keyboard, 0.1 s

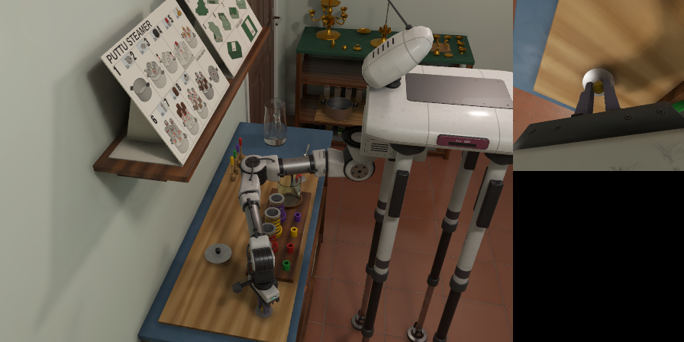R -5 1295 984, 1 100 0, -54 0 84, 18. Base. Camera 2113, -1 60 80, 100 2 0

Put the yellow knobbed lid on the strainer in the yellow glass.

> r2 x5
